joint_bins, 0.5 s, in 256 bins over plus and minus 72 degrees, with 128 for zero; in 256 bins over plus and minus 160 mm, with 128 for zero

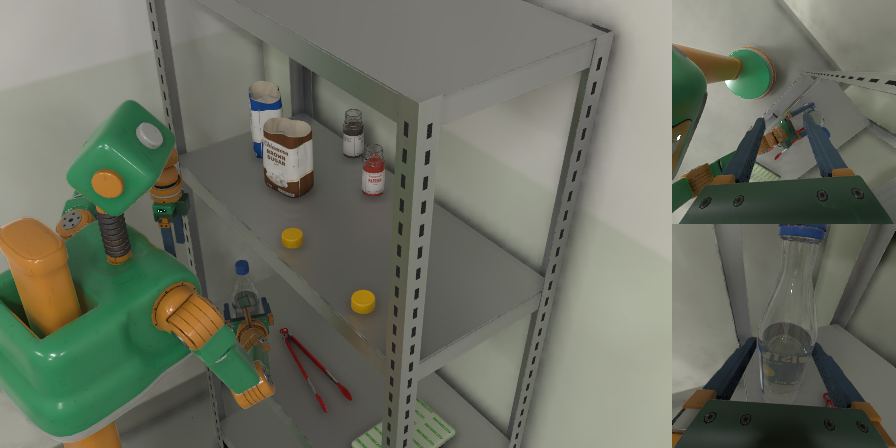R joints 19 12 -63 67 -22 7 -136, 393 110 663, 53 79 -30, 83 -55 1, 80. L joints 109 43 -70 131 -57 105 -137, 239 124 925, 1 1 -100, 79 62 1, 56. Torso joints 669. Camera -415 -979 1908, 58 56 -60, 69 -72 -1

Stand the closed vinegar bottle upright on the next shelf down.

117 152 128 159 128 121 131 255 128 128 128 128 128 128 128 177 128
